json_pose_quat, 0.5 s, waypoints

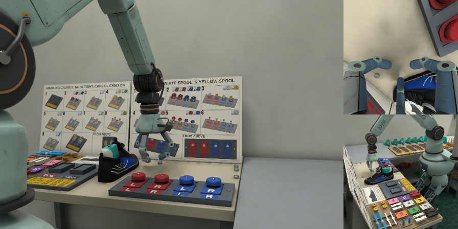R 513 -14 40, 0 0 -100, -49 87 0, 43, tips 0 -29 132, 26 14 133, -25 14 132. Base. Camera -264 -337 265, 95 31 -10, 30 -95 -4
{"arm": {"position": [0.513, -0.014, 0.040], "rotation": [0.002, 0.251, -0.968, 0.000], "gripper": 0.043, "thumb": [0.000, -0.029, 0.132], "index": [0.026, 0.014, 0.133], "middle": [-0.025, 0.014, 0.132]}, "base": [0.000, 0.000, 0.000]}

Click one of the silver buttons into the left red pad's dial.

{"arm": {"position": [0.606, -0.006, 0.025], "rotation": [0.000, 0.261, -0.965, 0.000], "gripper": 0.042, "index": [0.026, 0.015, 0.133]}}
